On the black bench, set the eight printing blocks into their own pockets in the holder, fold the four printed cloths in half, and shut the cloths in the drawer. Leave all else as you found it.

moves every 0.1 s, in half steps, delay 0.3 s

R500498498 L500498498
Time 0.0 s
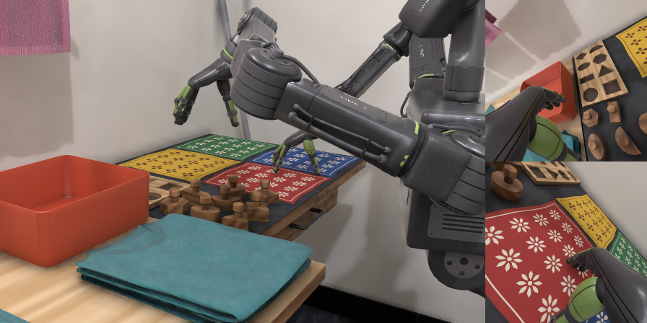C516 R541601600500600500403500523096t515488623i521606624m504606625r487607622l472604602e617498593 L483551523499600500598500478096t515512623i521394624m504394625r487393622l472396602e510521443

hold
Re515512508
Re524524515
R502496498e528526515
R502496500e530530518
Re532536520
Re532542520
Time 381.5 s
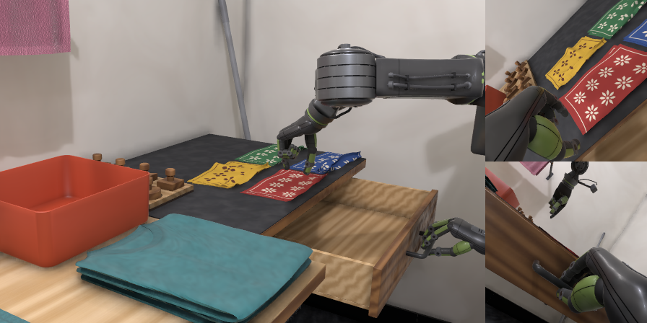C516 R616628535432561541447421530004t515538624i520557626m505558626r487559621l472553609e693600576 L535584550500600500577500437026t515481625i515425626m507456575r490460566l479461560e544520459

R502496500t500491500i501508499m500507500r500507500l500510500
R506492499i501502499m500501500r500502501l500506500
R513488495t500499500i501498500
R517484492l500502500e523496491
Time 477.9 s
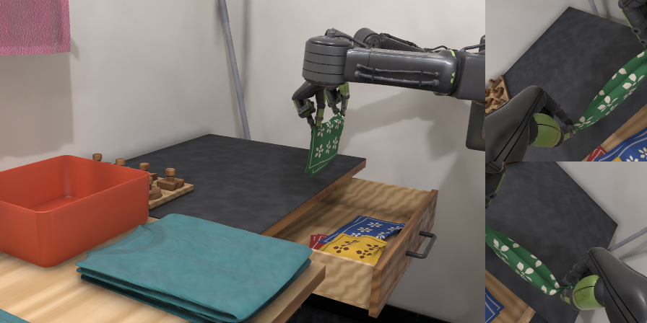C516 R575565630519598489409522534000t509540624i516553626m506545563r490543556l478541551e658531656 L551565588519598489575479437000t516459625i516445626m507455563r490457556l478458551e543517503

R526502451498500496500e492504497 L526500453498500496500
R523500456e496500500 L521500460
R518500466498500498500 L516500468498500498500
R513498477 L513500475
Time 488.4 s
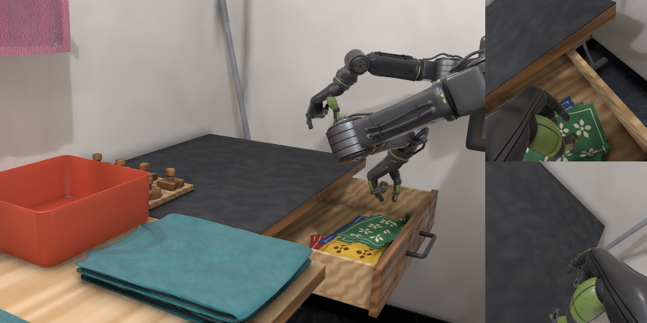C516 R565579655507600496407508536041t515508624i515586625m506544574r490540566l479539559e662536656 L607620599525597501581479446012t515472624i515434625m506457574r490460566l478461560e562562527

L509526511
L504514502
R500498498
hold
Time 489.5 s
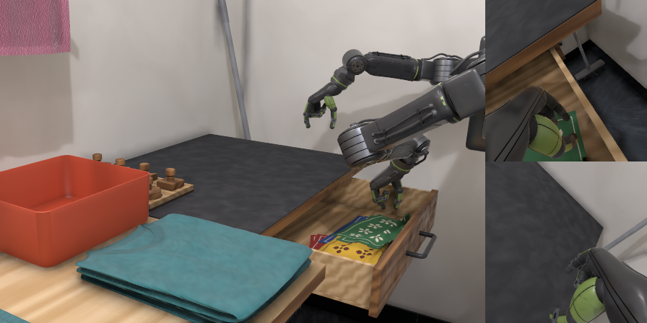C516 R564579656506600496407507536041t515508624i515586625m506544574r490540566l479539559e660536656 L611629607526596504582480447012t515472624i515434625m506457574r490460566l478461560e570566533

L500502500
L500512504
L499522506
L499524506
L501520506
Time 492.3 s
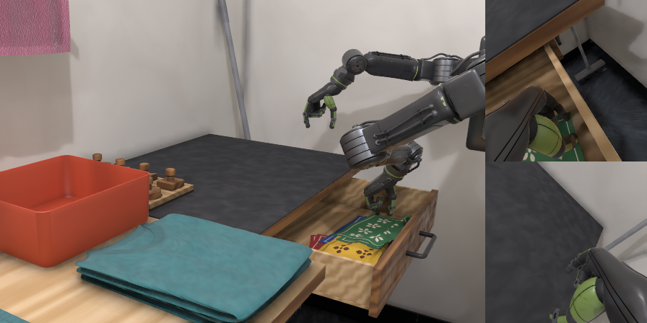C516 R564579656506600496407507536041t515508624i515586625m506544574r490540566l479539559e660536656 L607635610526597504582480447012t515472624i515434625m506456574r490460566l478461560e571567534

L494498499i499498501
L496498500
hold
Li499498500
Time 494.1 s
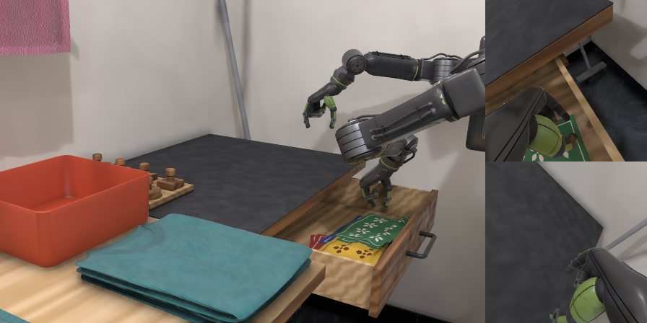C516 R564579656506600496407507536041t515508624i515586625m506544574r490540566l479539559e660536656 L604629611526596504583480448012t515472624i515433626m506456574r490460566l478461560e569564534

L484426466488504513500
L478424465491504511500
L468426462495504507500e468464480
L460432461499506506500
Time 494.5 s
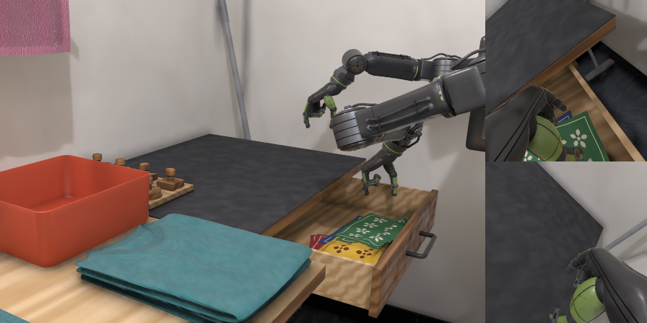C516 R564579656506600496407507536041t515508624i515586625m506544574r490540566l479539559e660536656 L602616606518598496583482447047t515496625i515411626m506456574r490460566l478461560e565557536

L456434461502506504500
L456434461503504504500
L454436460503504504500
L450442460502506504500
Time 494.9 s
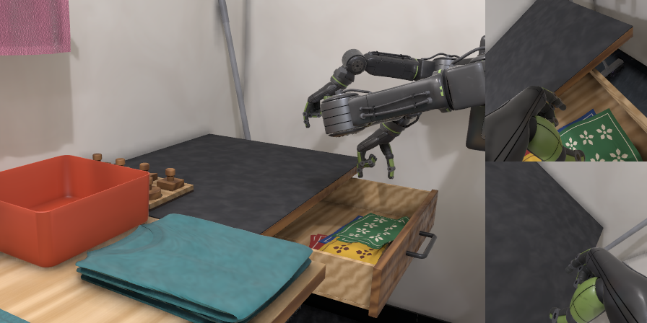C516 R564579656506600496407507536041t515508624i515586625m506544574r490540566l479539559e660535656 L594600597512599493582486444049t515497624i515410626m506456574r490460566l478461560e558548531

L445452457502504502500
L437462454502504502500
L431474453
L429484453502502500500
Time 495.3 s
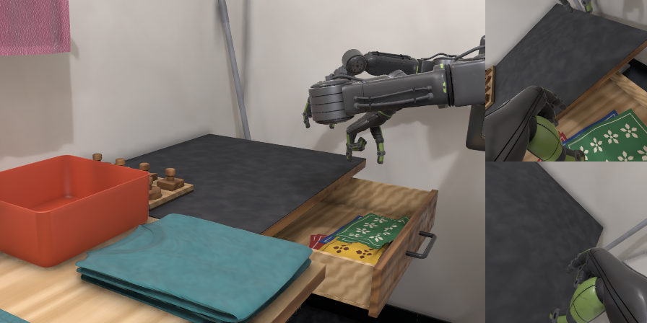C516 R564579656506600496407507536041t515508624i515586625m506544574r490540566l479539559e660536656 L584587589509599495580489441049t515497624i515410626m506456574r490460566l478461560e550539521

L427490453502504502500
L427490455
L427488455502502502500
L429488455
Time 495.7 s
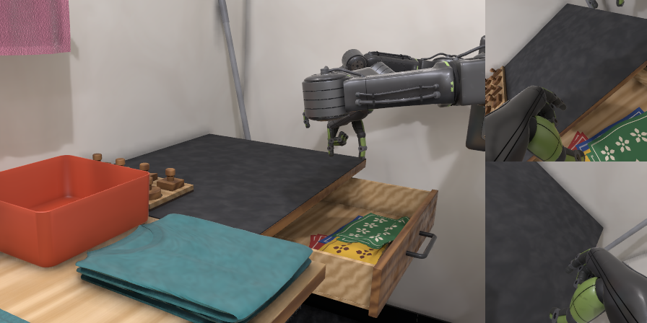C516 R564579656506600496407507536041t515508624i515586625m506544574r490540566l479539559e660536656 L570583580508600496579491440049t515497624i515410626m506456574r490460566l478461560e544534503

L435490458500502500500
L444492465500502502500
L457494473502502502500
L470494480
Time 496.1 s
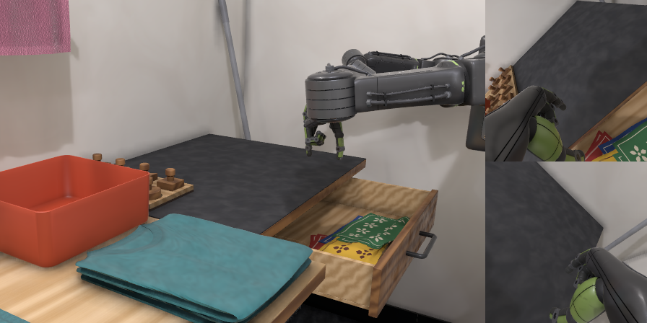C516 R564579656506600496407507536041t515508624i515586625m506544574r490540566l479539559e660536656 L552580569507600496578492438049t515497624i515410626m506456574r490460566l478461560e543531484

L483496490
hold
hold
hold
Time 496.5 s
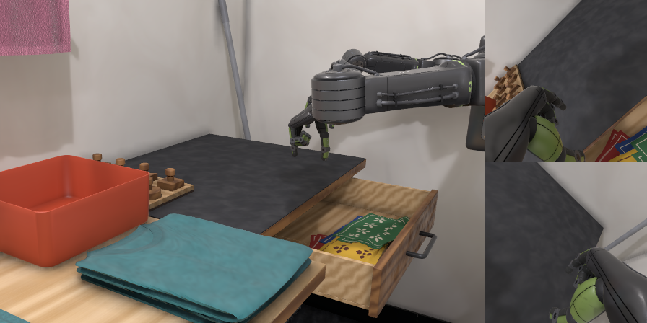C516 R563579655506600497407507536041t515508624i515586625m506544574r490540566l479539559e660536656 L543579564506600497577493437049t515497624i515410626m506456574r490460566l478461560e544530474

hold
B500501500
L502498498 B496509500
B490522500
B485535499
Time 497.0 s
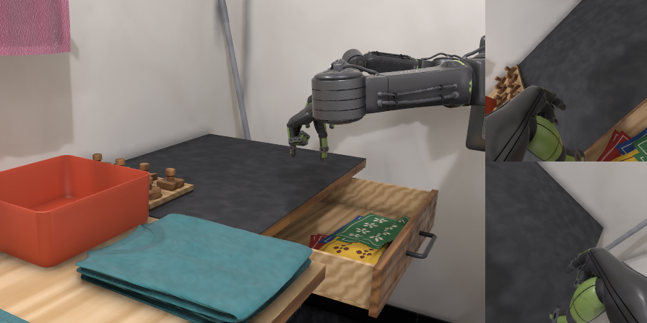C516 R563579655506600497407507536041t515508624i515586625m506544574r490540566l479539559e660536656 L543579564506600497577493437049t515497624i515410626m506456574r490460566l478461560e544530474

B482542500
B483540500
B487531500
B493516499
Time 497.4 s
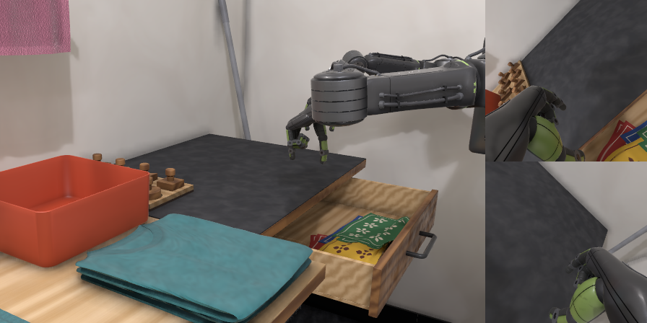C516 R562579644506600496407507536041t515508624i515586625m506544574r490540566l479539559e658535647 L541579553506600497577493437049t515497624i515410626m506456574r490460566l478461560e542530464

hold
hold
hold
hold
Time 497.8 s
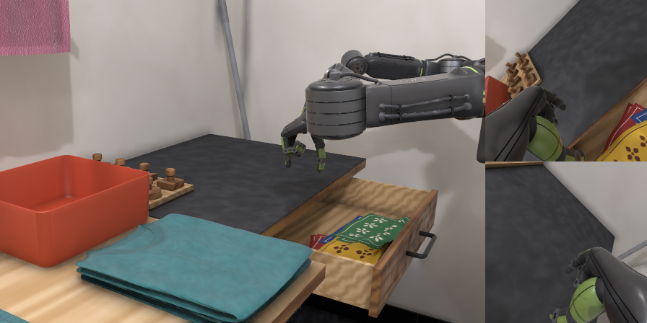C516 R558578630506600497407507536041t515508624i515586625m506544574r490540566l479539559e655536632 L538579539506600497577493437049t515497624i515410626m506456574r490460566l478461560e539530450

hold
hold
hold
hold
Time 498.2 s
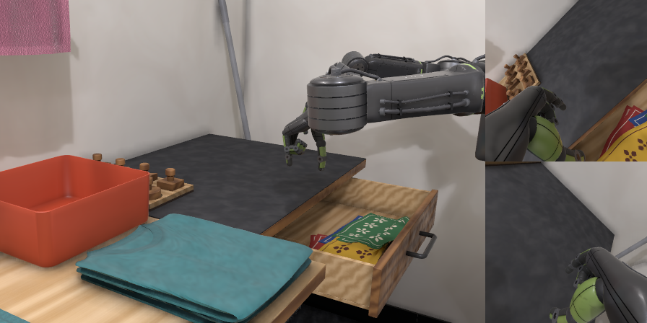C516 R559579633506600496407507536041t515508624i515586625m506544574r490540566l479539559e656536633 L538579541506600497577493437049t515497624i515410626m506456574r490460566l478461560e539530451

hold
hold
Rt500499500i500502500m500500501
Rt500494501i502507501m499502515r500498507l501499503
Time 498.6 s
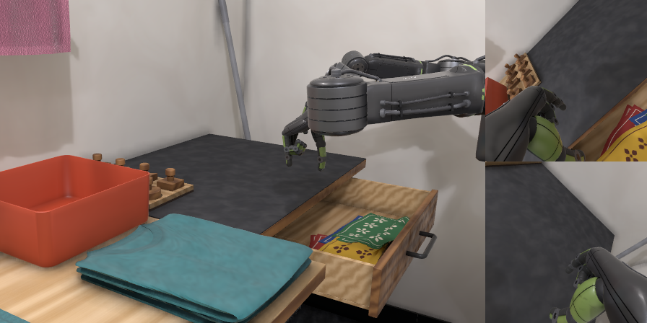C516 R559579632506600497407507536041t515508624i515586625m506544574r490540566l479539559e656536633 L538579541506600497577493437049t515497624i515410626m506456574r490460566l478461560e539530451

Rt500487501i504514501m498516537r499505532l502496516
Rt500483499i505515499m498548546r495535552l498514541
Rt500487498i504511498m499557532r499558545l493548544
Rm500538512r499555521l490563524
Rm500519500r499529503l495544503
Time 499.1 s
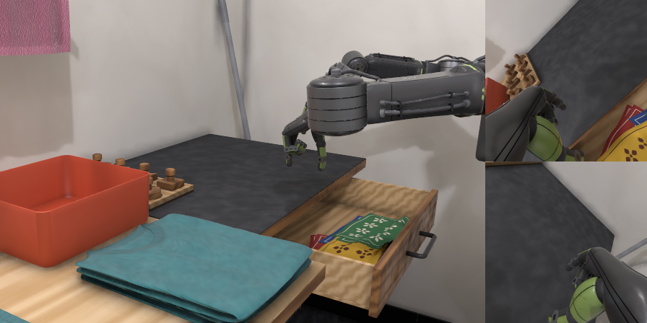C516 R559579632506600497407507536054t515501625i517594626m505546593r489538578l480537565e656536633 L538579541506600497577493437049t515497624i515410626m506456574r490460566l478461560e539530451

Rm500509500r500514498l500522493
Rt500502501i500498501m500498500r500503499l501501499
R510500487502500504500t500513501i500489500m500488500r500490499l501493503
R522504470505500509500t500511501r500489500l500494503
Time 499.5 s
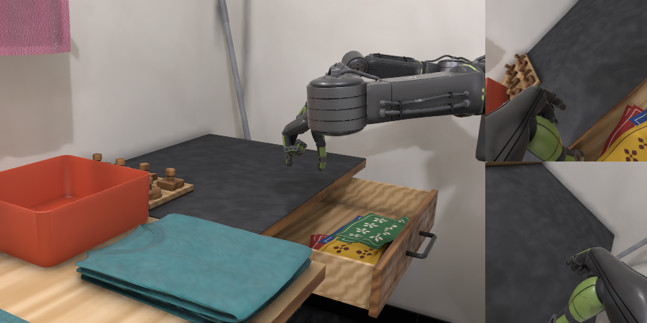C516 R559579632506600497407507536096t515489623i521603625m504600625r488599623l471595607e656536633 L538579541506600497577493437049t515497624i515410626m506456574r490460566l478461560e539530451

R534508450508500515500t500512500i500490499m500488500r500489500l500486503
R544510435508498521500t500510500i500489500m500488500r500488500l500486502
R549514425509498523500t500511500i500487500m500488500r500489500l500492501
R552516420511498524500t500511500i500488500m500490500r500489500l500495500
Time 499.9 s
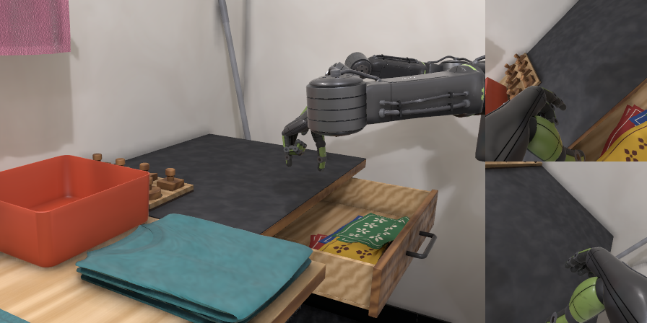C516 R561579630503600498407503537080t515499625i521593626m504594625r488594622l472594607e659537633 L538579541506600497577493437049t515497624i515410626m506456574r490460566l478461560e539530451

R552516416511498525500t500510500i500495500m500495500r500495500
R552516418509498525500t500503500i500497500m500497500r500496500
R551518424511498527500t500503500e540538489
R551520430512498532500i500498500m500498500e540540485
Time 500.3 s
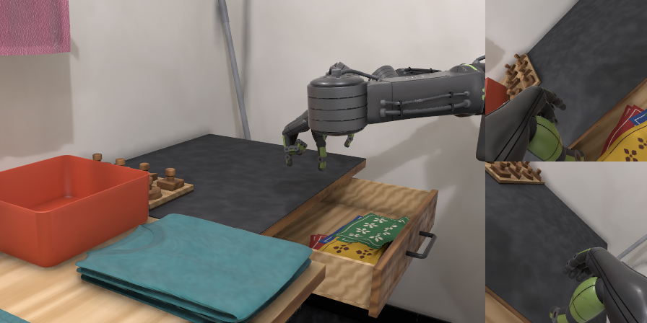C516 R571583614485599506408484535053t515511625i521579625m504579625r488580622l472581609e671542634 L538579541506600497577493437049t515497624i515410626m506456574r490460566l478461560e539530451

R548520433512498534500t500501500i501499500m500499500
R548520437512496534500t500501500
R547520441512496532500
R545522441512498532500
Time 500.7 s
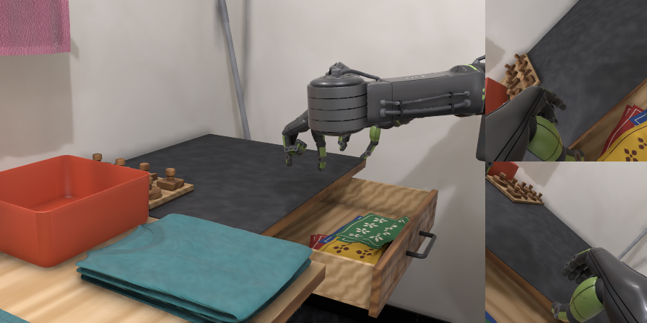C516 R581587598464592513413462532045t515516625i520576625m504576625r488577622l472579609e681551632 L538579541506600497577493437049t515497624i515410626m506456574r490460566l478461560e539530451

R552522438512498532500e537550462
R560520439513498530500e539542464
R568516440511498527500e540536465
R573514442508500521500e542528467
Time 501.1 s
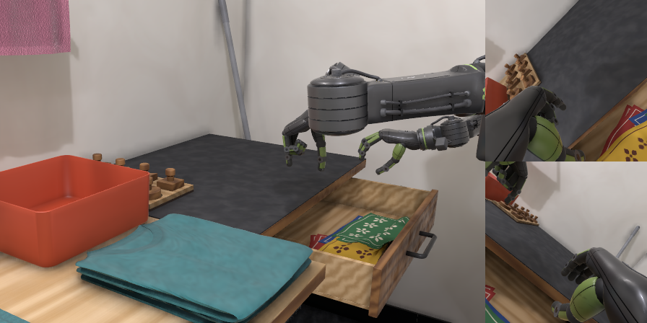C516 R591591584442579519425439526044t515517625i521576625m504576625r488576622l472579609e691563625 L538579541506600497577493437049t515497624i515410626m506456574r490460566l478461560e539530451

R575514445508500519500e540522467
R575516447508500519500e536520468
R577516445506500517500e532520468
R575514445506500517500
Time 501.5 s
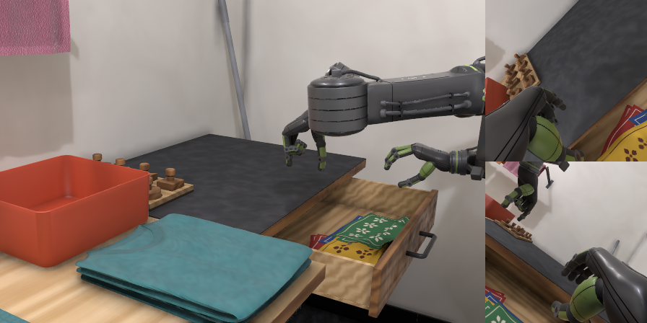C516 R605595571428565524439424521044t515517625i521576625m504576625r488576622l472579609e700571617 L538579541506600497577493437049t515497624i515410626m506456574r490460566l478461560e539530451

R565526447506500515500
R555544448505502509500
R536562452502504502500
R515576457498506496500
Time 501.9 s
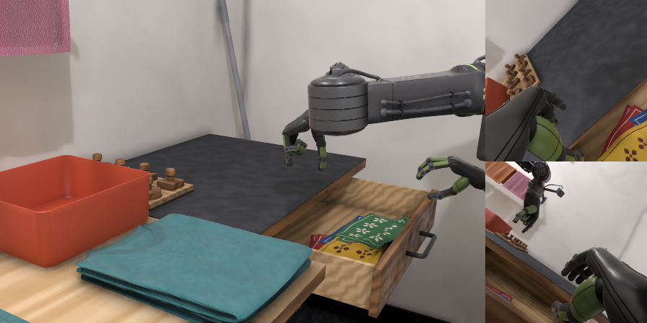C516 R622598560419553527450415517044t515517625i521576625m504576625r488576622l472579609e707576609 L538579541506600497577493437049t515497624i515410626m506456574r490460566l478461560e539530451

R494574453495510489500
R476562445493516487500e473554422
R467546442495518487500e468552418
R462532443495516487500
